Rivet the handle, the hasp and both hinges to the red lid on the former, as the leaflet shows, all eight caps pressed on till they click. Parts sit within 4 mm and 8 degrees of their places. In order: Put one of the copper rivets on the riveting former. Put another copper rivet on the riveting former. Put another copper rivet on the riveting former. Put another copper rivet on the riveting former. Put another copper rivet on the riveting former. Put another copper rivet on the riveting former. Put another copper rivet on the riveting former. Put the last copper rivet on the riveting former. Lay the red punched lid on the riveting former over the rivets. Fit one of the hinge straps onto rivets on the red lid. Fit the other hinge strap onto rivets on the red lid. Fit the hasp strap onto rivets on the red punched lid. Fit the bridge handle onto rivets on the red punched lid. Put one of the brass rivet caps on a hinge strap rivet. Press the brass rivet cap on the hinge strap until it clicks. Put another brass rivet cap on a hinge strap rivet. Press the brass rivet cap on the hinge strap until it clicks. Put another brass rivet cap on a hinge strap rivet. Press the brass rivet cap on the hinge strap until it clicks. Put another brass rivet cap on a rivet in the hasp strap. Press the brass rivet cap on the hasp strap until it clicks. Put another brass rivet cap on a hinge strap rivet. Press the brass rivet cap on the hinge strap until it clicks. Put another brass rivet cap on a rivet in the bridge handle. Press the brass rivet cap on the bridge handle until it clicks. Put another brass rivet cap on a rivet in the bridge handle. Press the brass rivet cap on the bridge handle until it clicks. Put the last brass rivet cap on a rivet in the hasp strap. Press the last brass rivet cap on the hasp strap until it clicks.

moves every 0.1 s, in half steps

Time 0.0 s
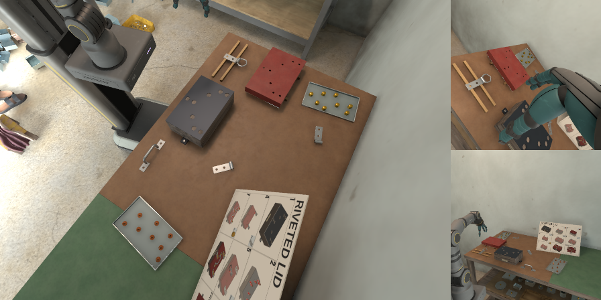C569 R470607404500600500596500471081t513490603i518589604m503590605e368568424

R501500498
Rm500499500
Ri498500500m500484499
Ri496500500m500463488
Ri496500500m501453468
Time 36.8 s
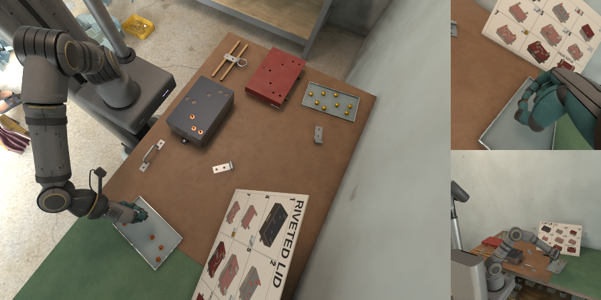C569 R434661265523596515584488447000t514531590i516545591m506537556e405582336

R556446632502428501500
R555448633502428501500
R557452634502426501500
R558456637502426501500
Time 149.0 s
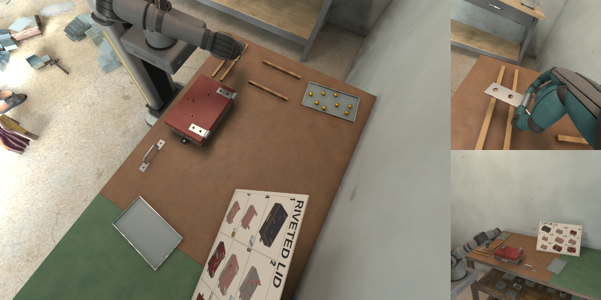C569 R501657407479593530582500557012t514523590i514556591m505538553e420596396

R453442451502580501500t501509496i502491496
R450442452502580501500
R450444452500580500500
R450446452500580500500
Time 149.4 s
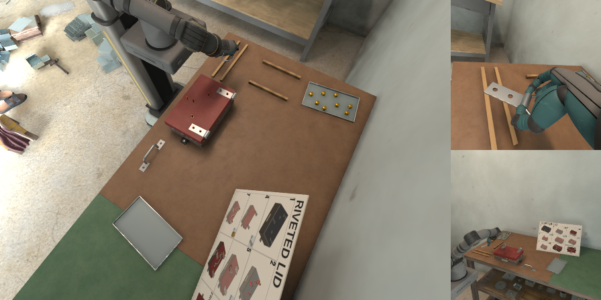C569 R494648400493593536598500519011t515523590i515556591m505538553e406588407

R450452452502580501500
R452456453502580501500
R452462453502580501500
R452466453500580500500
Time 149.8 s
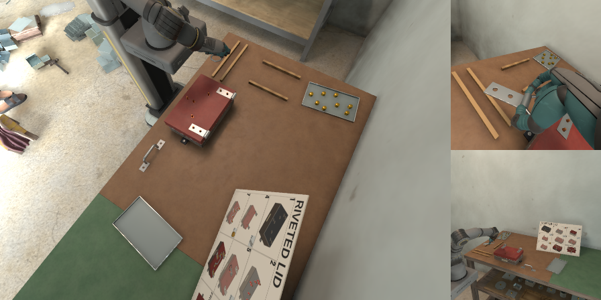C569 R488641393509593536597500478011t515523590i515556591m505538553e397581422

R452472453500580500500
R451478455500580500500
R451482455502580501500
R451488455502580501500
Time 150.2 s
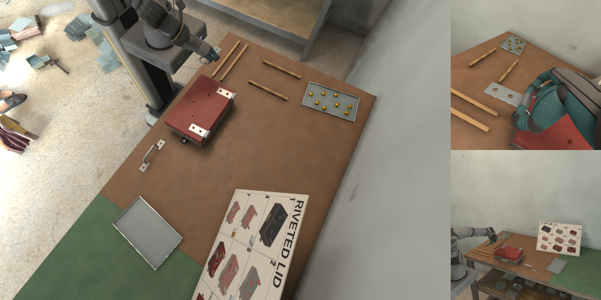C569 R481637386523593530580500440011t515523590i515556591m505538553e394577437

R453494456502580501500e504488577
R453498456500578500500e508490568
R453502456499578502500e510494558
R453506456499580502500e506496545
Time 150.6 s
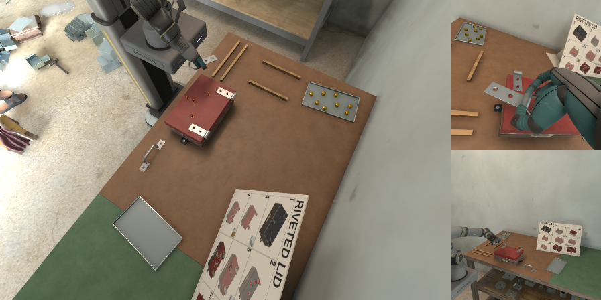C569 R474637379532593519550500413011t515523590i515556591m505538553e394575448

R455512456499580502500e502500529
R457514455500580500500e499502514
R457516455498580499500e505498504
R458518453498580499500e515492500
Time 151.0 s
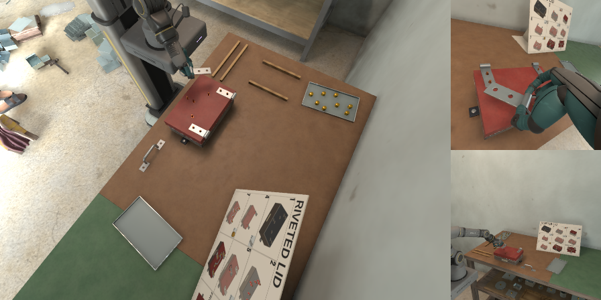C569 R468639373536593507516501401011t515523590i515556591m505538553e395575451

R457518455498582499500e528486494
R457520455498582499500e541482488
R459520456498582499500e550478481
R461524457497578501500e558478473
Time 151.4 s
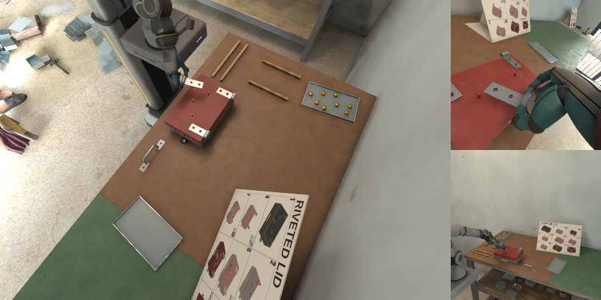C569 R462642366536593492475501403011t515523590i515556591m505538553e399573450

R469532464497562501500e553482469
R476540473497544501500e546486471
R487536484e528492477
R492526493e515496484
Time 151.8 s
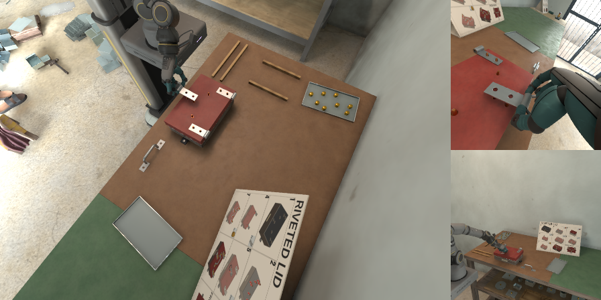C569 R457648361532593481449500414011t515523590i515556591m505538553e407570446

R497514497500504500500e506500491
hold
hold
hold
hold
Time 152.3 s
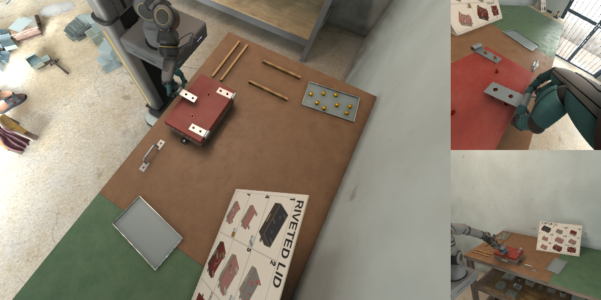C569 R457649361532593481448500414011t515523590i515556591m505538553e407570445

R502510501489506489500e490502498
R501520503482510480500e483504495
R503526503483508478500e483504493
R503526503e491504490
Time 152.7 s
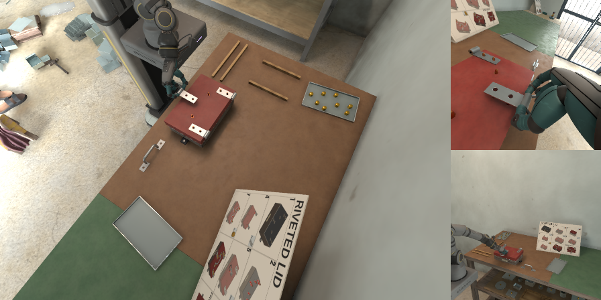C569 R457652361538588473445498417011t515523590i515556591m505538553e406571445

R502522501495502491500e498502488
R502520501e503500488
R500514500
hold
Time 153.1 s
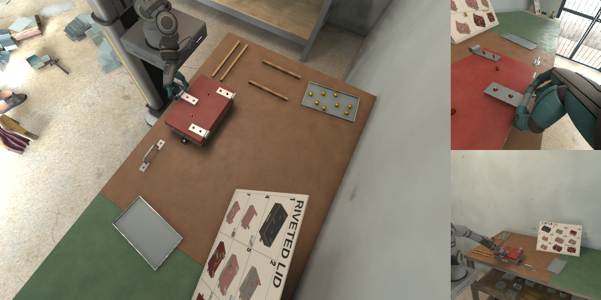C569 R458655361541587471444499417011t515523590i515556591m505538553e406571443

hold
hold
hold
Rt501507498i501492497
R501502498t500502499i500497499e494504493
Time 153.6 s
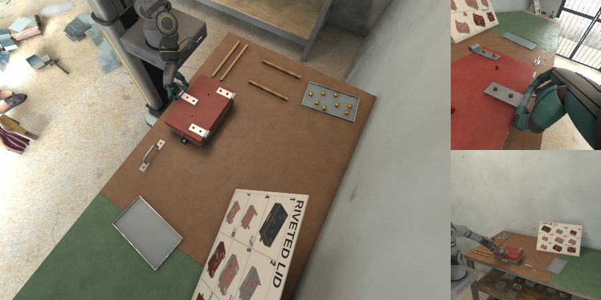C569 R457655361541587472444499417012t515523590i515556591m505538553e406571443

Rt500499500i500501500e490504492
R501504498t500499500
Rt500498500i500502500
Rt500497500i500502500
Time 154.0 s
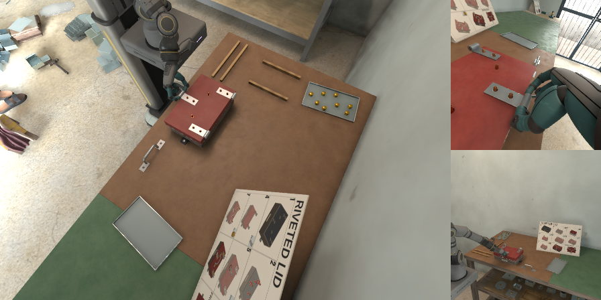C569 R457655361541587471444499417014t514521590i515558592m505538553e405571442

Rt500495500i500504500
Rt499496500m500500502
Ri499502500m500499505
Rm500500505
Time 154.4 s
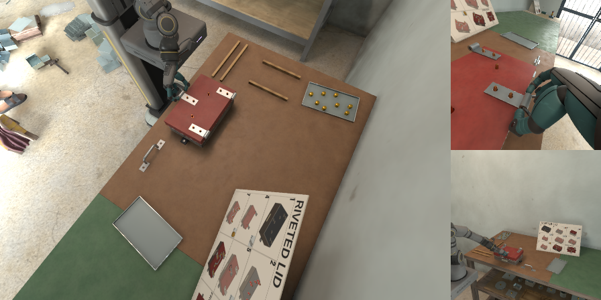C569 R457656361541587471444499417020t514517590i514562592m505537556e405571442

R501496498m500500505e489504496
R500476496m500500504e464514494
R496454488499494502500m500499504e436526494
R486440471501476509500e420536496
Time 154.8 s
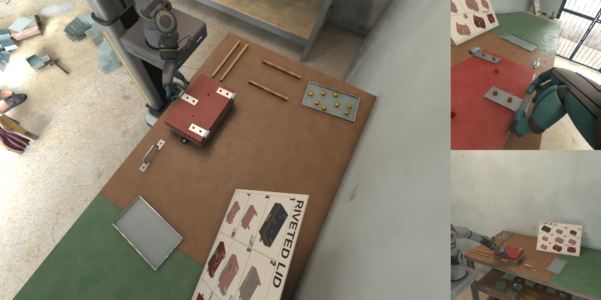C569 R457652360541587472445498416020t514517590i514562592m505537561e401573441

R476436452502456516500
R464438432503440520500m500500501
R460440422502430522500
R458446415499426523500
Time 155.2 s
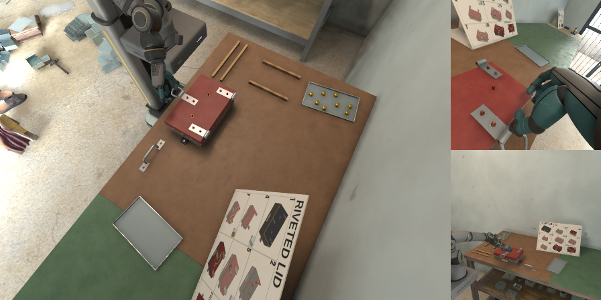C569 R453643351538591485472496404020t514517590i514562592m505537562e389579439

R456454414499424525500
R456468414499424525500
R456482414499424525500i500499500
R458502417497424525500t500501500
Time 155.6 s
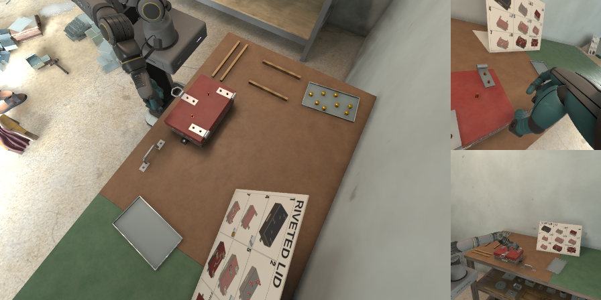C569 R446637339530595497510494401020t514517590i514561592m505537562e378592429

R458518417491424522500t500503500i500498500
R459538419487424521500i500498499
R459554419484424519500i500498500
R459568419481424521500i500498500
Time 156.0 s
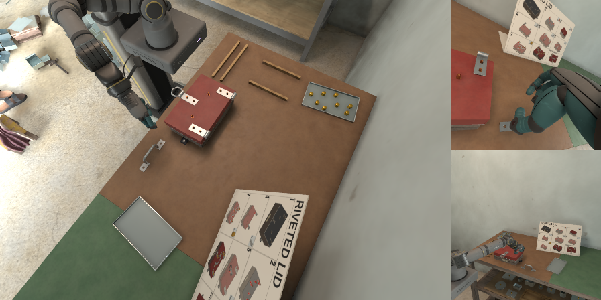C569 R439642327520598502548492413016t514519590i514559591m505537562e375607416

R461580420482424519500t501503499i501496499m500500498
R461586420480426518500t501503500i501497500m499500500
R461590424482428519500t500501500i500498500m500500499
R468588438483440515500m500500501
